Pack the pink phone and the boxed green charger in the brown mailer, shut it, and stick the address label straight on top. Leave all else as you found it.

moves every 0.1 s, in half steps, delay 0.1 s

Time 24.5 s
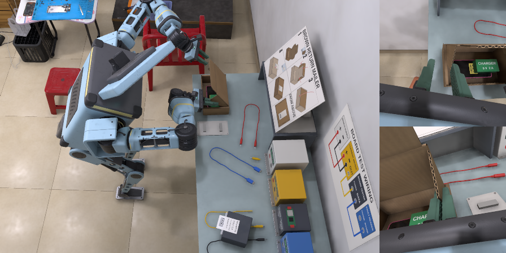C560 R540897516597525499498502400002e500855445 L529878572568572489474510404034e453843645

L508476529516532515504
L512476524516532515500
L514474518516532515504
L516472512516532515500
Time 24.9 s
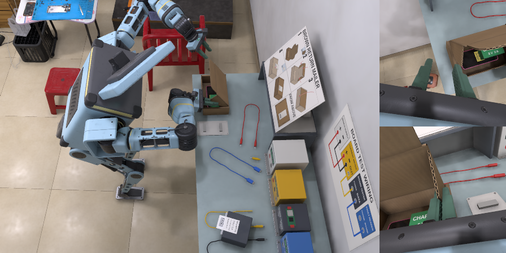C560 R540897516597525499498502400002e500855445 L531873576558580484453516413042e451842645

L520470507515530514503
L524468501516532515500e531468473
L528470496516532515503
L529470492516530515500
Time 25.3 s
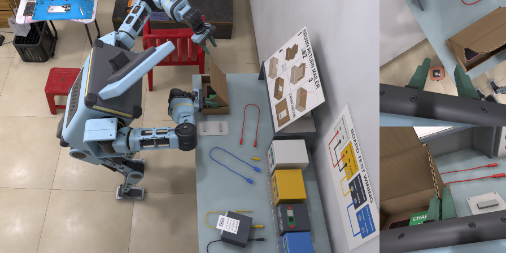C560 R540897516597525499498502400002e500856445 L537866577542589481430519432048e458835639

L527472488516530515503
L525474481516532515500
L524478475515532514500
L520484470515530514500
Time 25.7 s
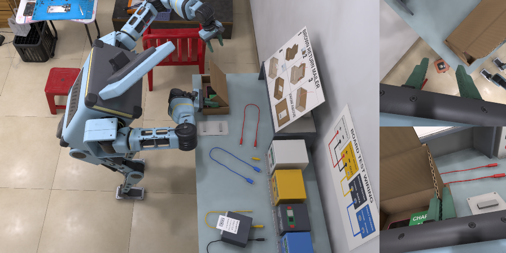C560 R540897516597525499498502400002e500856445 L542860573527595484413516453051e469830629

L516492462516530515500
L512500454516532515500
L509508446516532515503e542482432
L508514440515530514500e541488430
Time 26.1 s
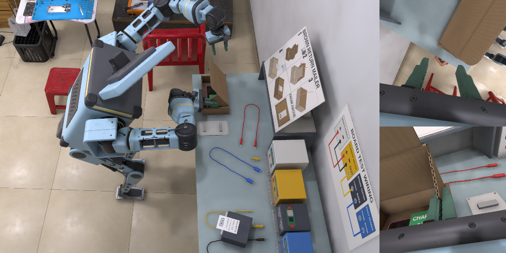C560 R540897516597525499498502400002e500856445 L545860565514598489404510474051e477827619

L506514436515530514500e540492425
L504518435516530515500
L502514448511524511500
hold
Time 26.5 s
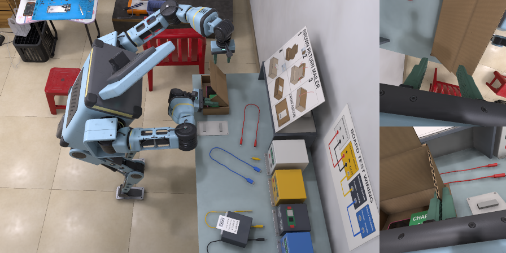C560 R540897515597525499498502400002e500856446 L546864550500600500400500499054e487826599

L500500497502502501500
hold
hold
L480520487
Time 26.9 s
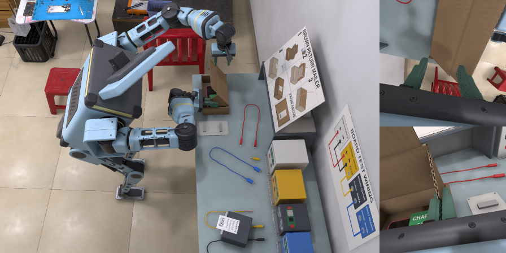C560 R540897516597525499498502400002e500856446 L545864549500600500400500500054e487826598

L458538476500500503500
L456546482499500502500
L466546492498500499500e491510531
L480550497500500493500
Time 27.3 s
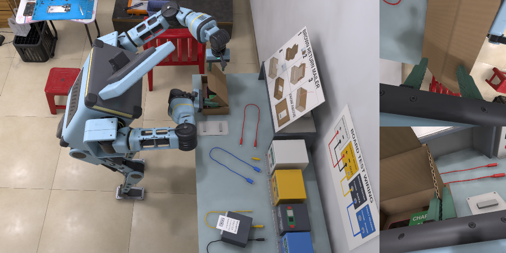C560 R540898515597524499498502400002e500856445 L537872546500600500400500500054e486828603

L494550498500500487500
L506546499498500486500
L513536500498500486500
L513526500501500486500
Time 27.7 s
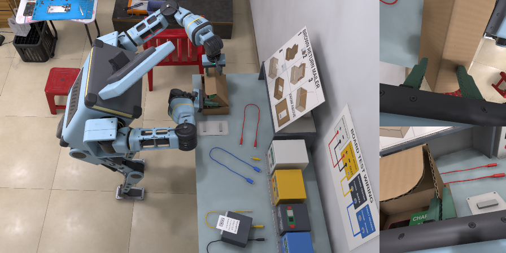C560 R540897515597524498498502400002e500856446 L537880546509600500400509500054e485831608

L511518499501498486500
L508514499499500489500
L508514499499500492500
L507510500
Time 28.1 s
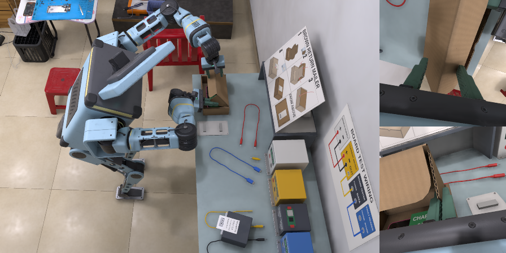C560 R540897515597524498498502400002e500856446 L539883546517599500401517500054e485832609

hold
hold
L504504501500500500463
hold
hold
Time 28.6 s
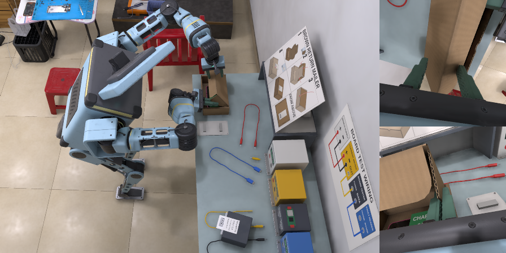C560 R540897515597525498497501400002e500856446 L539883546516599500401516500043e485832609

R498498503
L498504499
hold
hold
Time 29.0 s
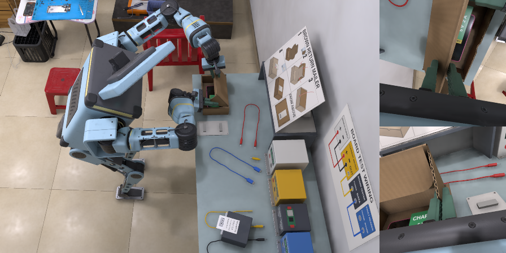C560 R540897516597525498498502400002e500856446 L539883546518598500402518500019e485832609

hold
R502498501501500498516
hold
R500498500
hold
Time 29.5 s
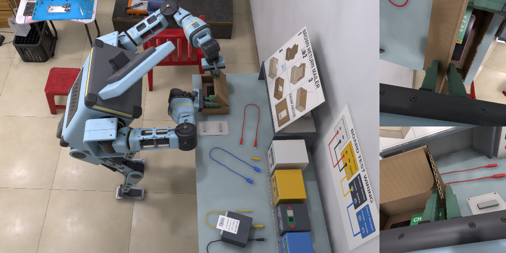C560 R540897516597524498498502400018e500856446 L539883546518598500402518499019e485832609

R474494501e499480512 L498504499500500500500
R432482501e495450529 L497506500500500497500
R413478486492494501500e489418527 L494508501500500493500e498502506
R427482454479486504500e480392500 L492512501500500487500e489494514
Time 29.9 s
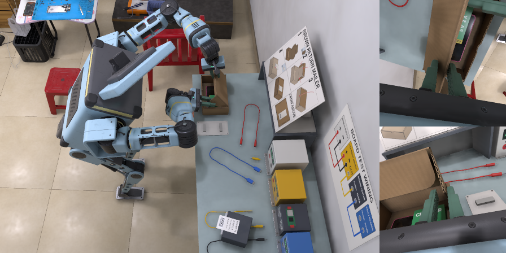C560 R531894515597524499499502400018e498845450 L539883546520598500402520499019e484832610

R459488441472482507505e475396473 L484518501500500480500
R491488456470482510500e475422463 L480526500502500471500
R511488473467484513505e478444460 L479530501501500466500
R519488479469484514500e477452457 L480532500501500463500
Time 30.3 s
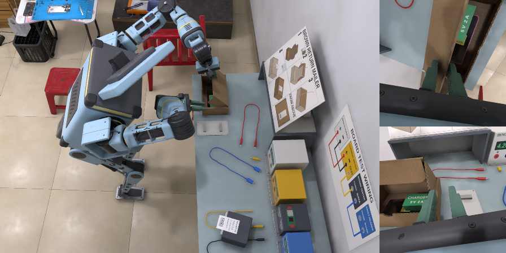C560 R524891506595529507513482403028e493828443 L535887546538593501407538499019e480831616

R519486479470484512505 L482534501501500463500
R519486479470484512500 L484536501501500466500
R517488478469484511505e482480448 L486536502501500466500
R518486473469484511500e486496439 L489536501502500464500
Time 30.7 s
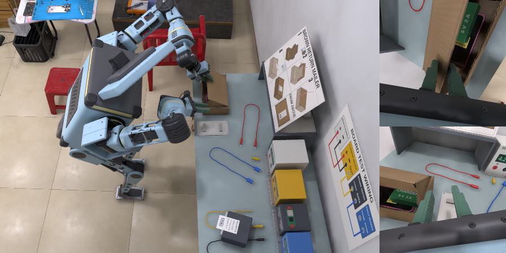C560 R527888502591539510525464410033e489821436 L531892546560580501420560500019e479833619

R518488466470484512504e483498434 L494530501500500480506
R517488458470484512500e478498433 L500518500500500510500
R515490441471484511500e476514413 L504510501498500532511
R516494419477486507500e471538390 L503504500498500539500
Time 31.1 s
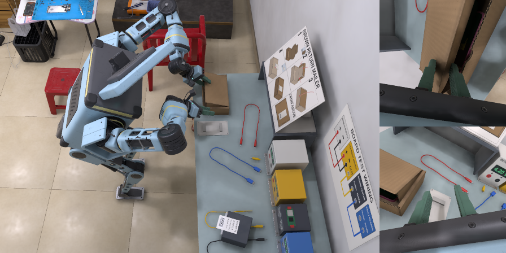C560 R531885493586551511541446427042e484821417 L530898546567575501425567500032e480836619

R516500404482490507500e464560376 L496504499498500539507
R513502397485492506500e450558384 L491504498499500537500
R510502394486494505503e437548394 L488508499501498538509
R506504396488494503500e429546402 L486510499501500538500
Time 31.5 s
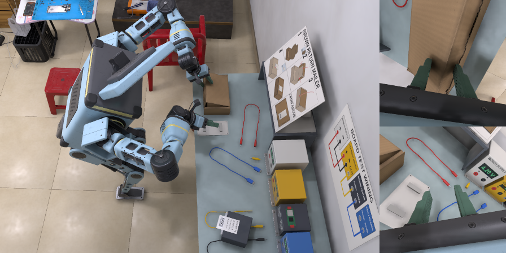C560 R534885472582556510549439438042e473832391 L529899546543590500410543499048e481834617

R505504395489494504500e421550412 L486512499499500537508
R502502396489494504500e415550420 L484518501498500539500
R499502396488494506500e414548432 L487526500498500536500
R495502398486494505500e412548440 L492532501501500528500
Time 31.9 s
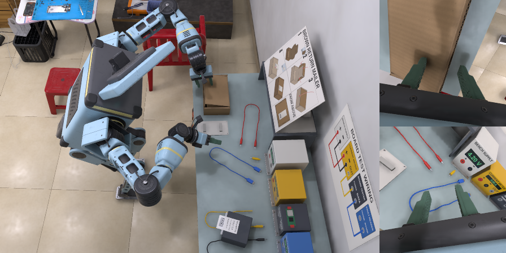C560 R535885449580559510554436445045e455843374 L525902545515599500401515499058e483837615

R490502394488494503500 L496528502501500518500
R487502395489494504500 L499516502500500510500
R485502398489494504500 L499484504
R484502399488494506500 L500446510499500502500
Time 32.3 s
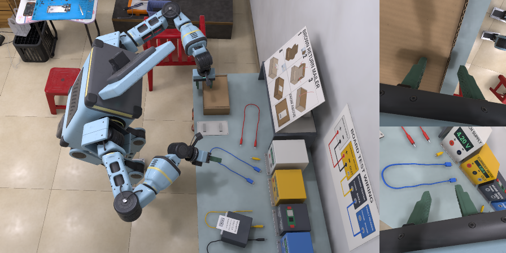C560 R532886426578562508558433454045e435853365 L525905546504600500400504499058e485838613

R483502397486494505500 L504426528493500500500
R483502397488494503500 L506442558486500502500
R483502397489494504500 L508462582480500503500
R484500399488494506500 L510472589479500501500e442514572
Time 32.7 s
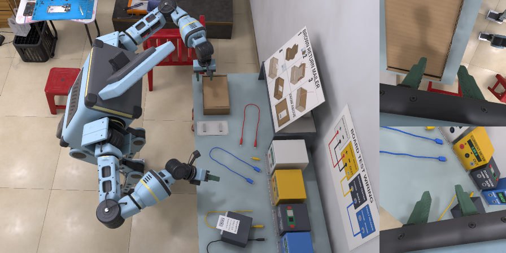C560 R529886404576565506562431463045e419861363 L526892555503600492400503499058e477838624

R483502397488494506500 L510474589479500501500
R483504397489494504500 L509472587479500501500
R483504397488492503500 L507474589478500503500
R483502397486492505500e478516503 L509474590476500502500
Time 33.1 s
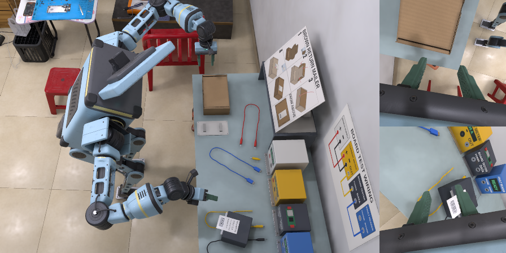C560 R525887381573568504566431471045e411865363 L528886574501597476400501499058e465842637

R488500420 L508480569483500499500
R495500464496498502500 L504490531493500500500
R499502492
hold
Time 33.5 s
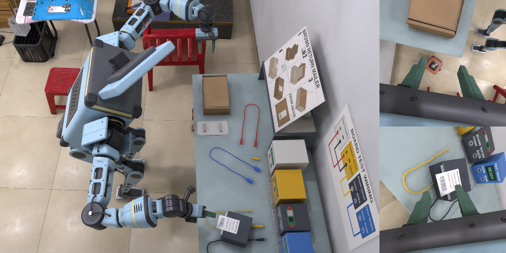C560 R523886368572570503569431478045e409866363 L529882586501594465400500499058e461844640

hold
R510518500499498489500
R520534497497494475500 L500500500
R521540496498492470500
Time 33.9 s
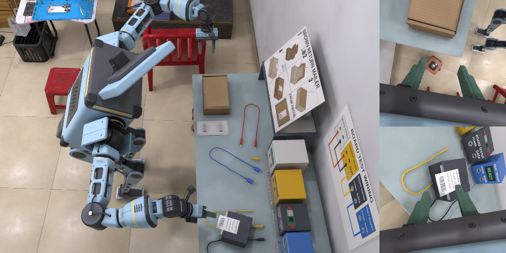C560 R525889368575566503565427479045e407868363 L529883586501594466400500499058e461844640

R521538496498492470500 L500500500
R524538495496492472500
R529532495497492475500
R534520491498496486500
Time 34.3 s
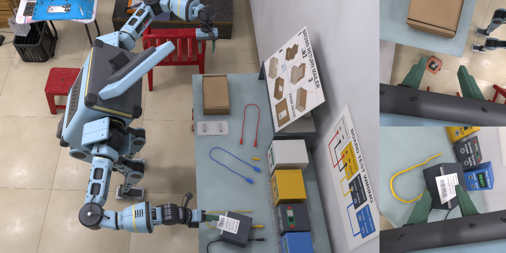C560 R529896367586550506550415484045e405869364 L529883586501594466400500499058e461844640

R534506488499500494500
R522500494
R507500498
hold
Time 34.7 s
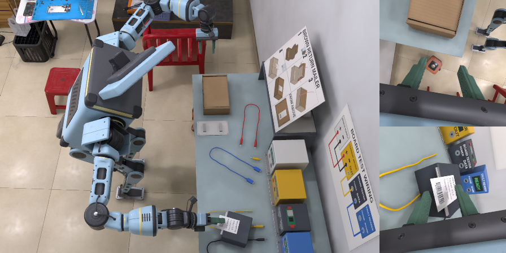C560 R536899365589544507545412485045e410867363 L529883586501594466400500499058e461844640

hold
R500500500500500500460
R500500500500500500460
R500500500500500500461
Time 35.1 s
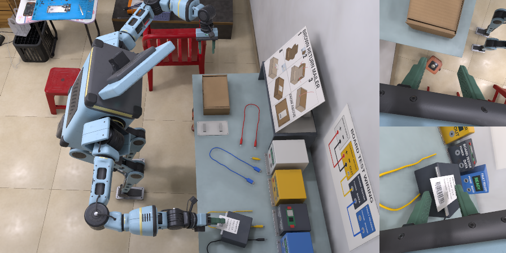C560 R536899365590544507545412485032e410867363 L529883586501594466400500499058e461844640

hold
hold
hold
R503498500
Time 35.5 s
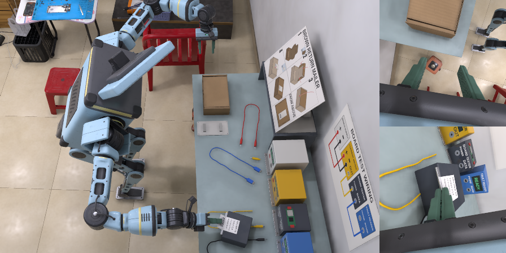C560 R535899365590544507544412485000e409867363 L529883586501594466400500499058e461844640

R502478501
R503452502
R507426513500498500500
R511418529500496503500
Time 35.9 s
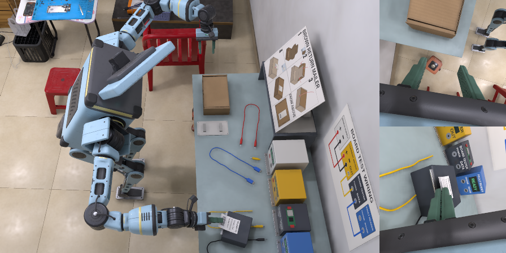C560 R536892366589544507545412485000e410866363 L529883586501594466400500499058e461844640

R508444562499492504500
R504478594501488506500
R499496607501486506500
R496498610501484506500
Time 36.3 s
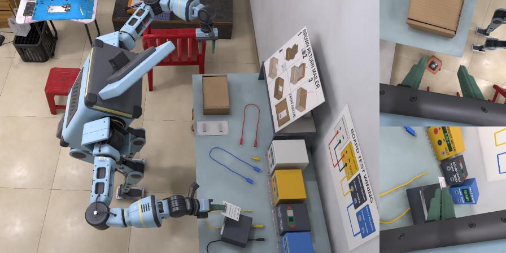C560 R537882381587547514549413488000e414863363 L529883586501594466400500499058e461844640

R496498610502484504500
R499498610502484504500
R498500612501486506500
R496498610501486506500
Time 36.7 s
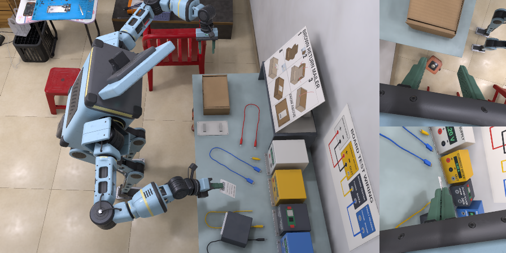C560 R537881405583550524553415494000e421860363 L529883586501594466400500499058e461844640

R497500609502488504500
R497502609502490501500
R497502609500490500500e563470513 Le498500499
R497504609500492500500
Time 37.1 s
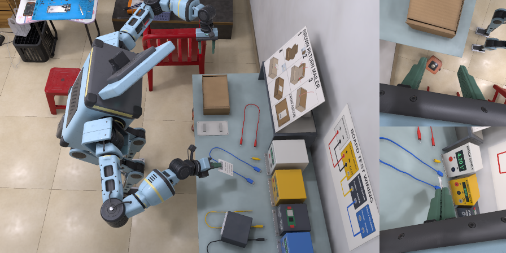C560 R536882429580552531555417498000e434855365 L529883586501594466400500499058e461844640

R499502607500496497500
R499508607501496496500
R499506607502498494500e586476538
R499506607502500494500
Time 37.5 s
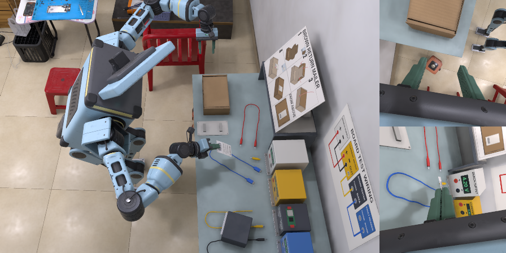C560 R536883453580550534553415500000e452849371 L529883586501594466400500499058e461844640

R499508607499500494500
R497510606499500494500
R497508606500500493500e593496579
R497508606500500493500e589496588 L504502495500500500486
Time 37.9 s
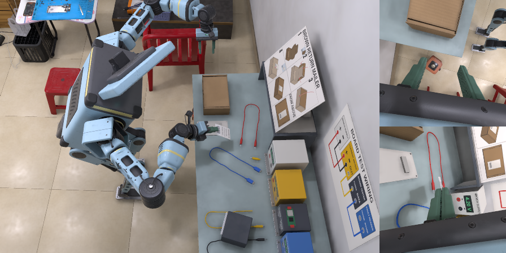C560 R535885476582547534550413500000e473848386 L529883586501594466400500499058e461844640

R500508606500500493500e583500596 L516506472
R500508606500500493500e575504600 L533514447500502500480
R497510606e564508607 L541518433
R498510604499498494500e554508607 L541518433500500500484e550490455
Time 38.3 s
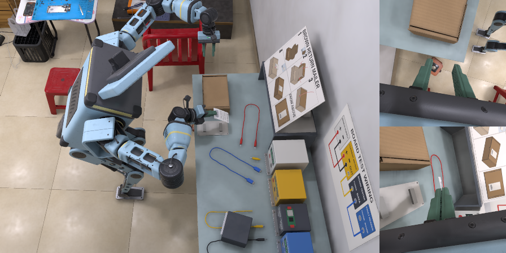C560 R535887500584543534545411500000e490849408 L534885578500594466400500500029e469844634

R497508606500498493500e544512610 L540514435
R495514605e536514608 L538514434500500500485
R497518603e526514611 L538518434500502500500
R497516596 L537514438
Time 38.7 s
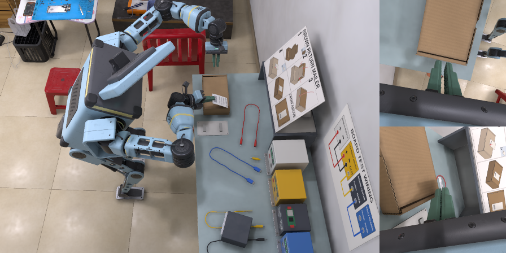C560 R534889523585540534543410500000e498851432 L542888563500594466400499500000e479842623

R497512560 L524510463
R498504519 L507504488
hold
hold
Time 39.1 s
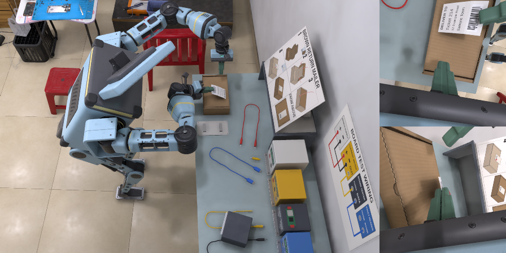C560 R534891533585540534543410500000e499853440 L546890556500594466400500501000e482843619

hold
hold
R498514503 L503510467
R494528508 L505520431
